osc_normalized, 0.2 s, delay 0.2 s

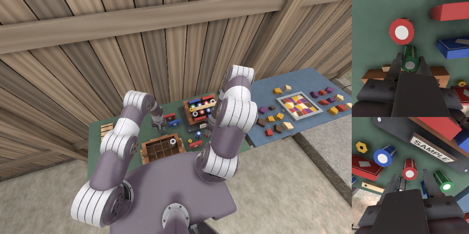R 309 -367 89, 1 0 -100, 61 -79 1, 57. L 441 -42 55, -1 1 -100, -26 -97 0, 38. Base. Camera 8 -24 908, 50 -16 -85, -31 -95 0

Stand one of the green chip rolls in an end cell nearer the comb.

[0.000, 0.000, 0.000, 0.000, 0.000, 0.000, -0.22, -0.146, 0.114, 0.169, 0.000, 0.000, 0.000, 0.31, 0.000, 0.000, 0.000]
